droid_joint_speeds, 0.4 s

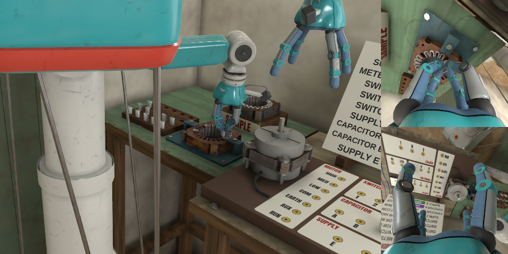R joints 82 22 -80 88 84 -82 -8, 419 -6 322, 0 0 -100, 0 100 0, 126, tips 0 -73 123, 72 0 123, 0 72 123, -72 0 123. L joints 11 3 -1 84 -4 -97 108, 391 307 79, -3 13 -99, 26 -96 -13, 10, tips 0 12 124, 8 0 124, 0 -11 124, -9 0 123. Torso joints 681. Base. Camera -24 -689 534, 28 87 -40, 96 -28 6

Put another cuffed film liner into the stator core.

[0.00, 0.00, 0.00, 0.00, 0.00, 0.00, 0.00, 0.00, 0.000, 0.000, 0.000, 0.000, 0.000, 0.000, 0.000, 0.000, 0.000, 0.000, 0.000, 0.000, 0.00, 0.00, 0.01, -0.02, 0.01, 0.02, -0.01, 1.00, 0.000, 0.000, 0.000, 0.000, 0.000, 0.000, 0.000, 0.000, 0.000, 0.000, 0.000, 0.000, 0.000, 0.000, 0.000, 0.000]
